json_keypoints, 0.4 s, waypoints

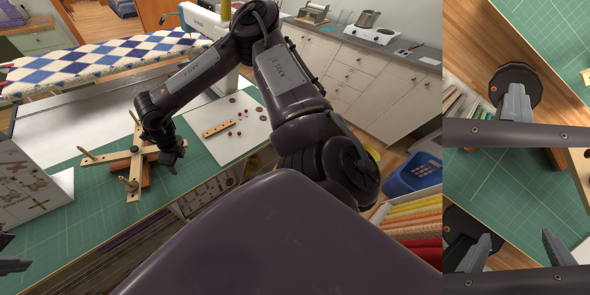R 445 -128 132, 0 0 -100, 58 -82 0, 70. L 384 267 262, 0 0 -100, 50 -86 0, 0. Base. Head -44 54. Camera 108 -48 657, 42 -41 -81, -69 -72 0
{"right": {"points": [444.7, -128.2, 251.8, 418.9, -91.5, 131.8, 470.6, -164.8, 131.8]}, "left": {"points": [384.1, 267.0, 382.4, 389.5, 258.3, 262.4, 379.4, 275.6, 262.4]}, "base": [0.0, 0.0, 0.000], "head": [-0.764, 0.943]}

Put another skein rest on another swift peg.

{"right": {"points": [444.0, -129.8, 251.3, 418.3, -92.9, 131.4, 470.0, -166.2, 131.3]}, "left": {"points": [384.2, 265.4, 382.6, 389.6, 256.9, 262.6, 379.5, 274.2, 262.6]}, "base": [3.6, -63.6, 0.001], "head": [-0.758, 0.943]}
